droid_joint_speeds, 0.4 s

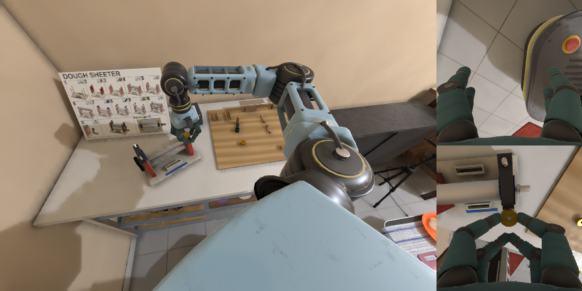R joints 88 58 -84 112 -90 94 -25, 443 -228 947, 1 0 -100, -19 -98 0, 18, tips 18 -17 130, 19 17 131, -19 4 130, -19 -5 130. L joints -13 22 -45 42 -163 18 -58, 93 290 374, 0 0 -100, 0 -100 0, 112, tips 19 66 131, 19 -66 131, -19 -66 131, -19 66 131. Torso joints 662. Base. Head -44 52. Camera 106 -53 1356, 44 -43 -78, -70 -72 0

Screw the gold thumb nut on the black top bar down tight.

[0.06, -0.13, -0.06, -0.12, 0.02, -0.01, 1.77, 0.97, 0.000, 0.000, 0.000, 0.000, 0.000, 0.000, 0.000, 0.000, 0.000, 0.000, 0.000, 0.000, 0.00, 0.00, 0.00, -0.01, 0.00, 0.00, 0.00, 0.00, 0.000, 0.000, 0.000, 0.000, 0.000, 0.000, 0.000, 0.000, 0.000, 0.000, 0.000, 0.000, 0.001, 0.000, 0.000, 0.000, 0.00, 0.00]
